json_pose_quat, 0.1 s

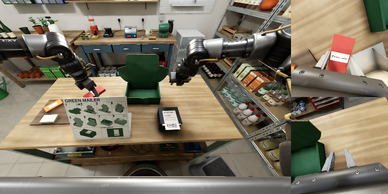R 625 -195 995, 50 -1 -87, 0 -100 1, 30. L 543 318 988, 8 -6 -99, -59 -81 0, 57. Base. Head 0 49. Camera 128 1 1419, 66 0 -75, 0 -100 0
{"right": {"position": [0.625, -0.195, 0.995], "rotation": [0.003, 0.966, 0.000, 0.258], "gripper": 0.030}, "left": {"position": [0.543, 0.318, 0.988], "rotation": [0.015, 0.949, -0.312, 0.048], "gripper": 0.057}, "base": [0.000, 0.000, 0.000], "head": [0.000, 0.848]}

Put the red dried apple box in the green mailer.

{"right": {"rotation": [0.003, 0.966, 0.000, 0.257]}, "left": {"position": [0.560, 0.251, 0.988], "rotation": [0.022, 0.907, -0.418, 0.047], "gripper": 0.051}, "head": [-0.001, 0.847]}
